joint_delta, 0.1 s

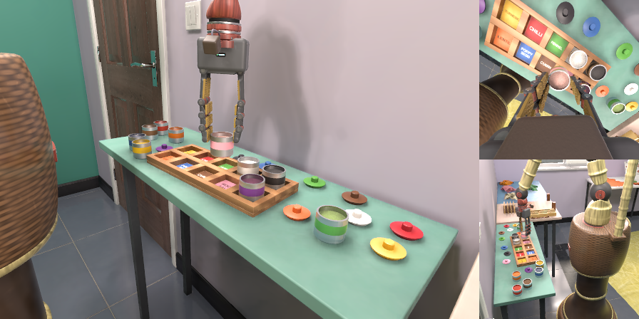R joints 21 16 40 98 1 26 -67, 493 -172 125, 0 1 -100, 71 -70 -1, 48. Torso joints 325. Camera 184 -646 275, 56 75 -35, 81 -59 4

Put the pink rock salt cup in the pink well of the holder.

R528510503494489494474496
